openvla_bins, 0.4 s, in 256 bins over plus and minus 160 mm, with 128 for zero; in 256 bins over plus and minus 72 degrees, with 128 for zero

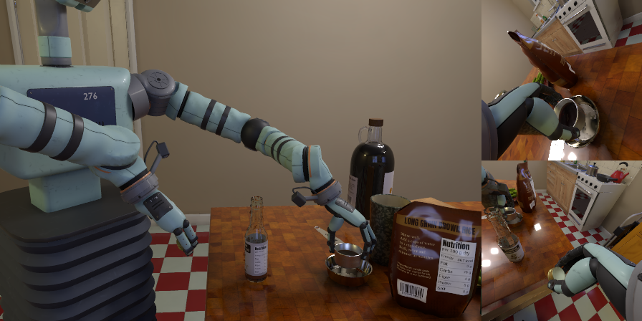R -102 145 650, 19 70 68, 65 43 -63, 21, tips 13 21 104, 18 55 105, 4 55 105. L 226 189 749, 0 97 25, -93 -9 36, 49, tips 13 -8 105, 18 -69 105, 3 -70 105. Camera 429, 0 -97 -25

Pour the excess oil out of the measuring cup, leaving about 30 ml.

128 128 128 128 128 128 20 128 128 128 128 128 128 128 128 128 129 144 132 128 128 128 108 127 128 128 128 128 128 128 128 128
